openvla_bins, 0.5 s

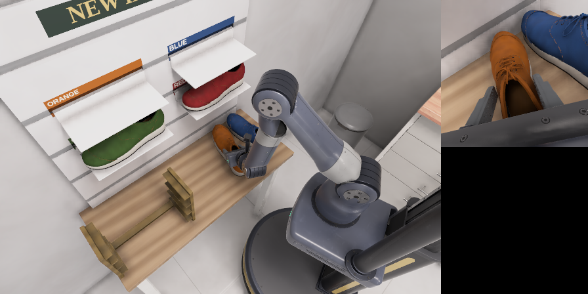R 51 11 1153, -29 -26 92, 94 -26 22, 59. Base. Camera 1006, 4 -58 -81

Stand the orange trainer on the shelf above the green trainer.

130 123 117 128 127 127 103 128 128 128
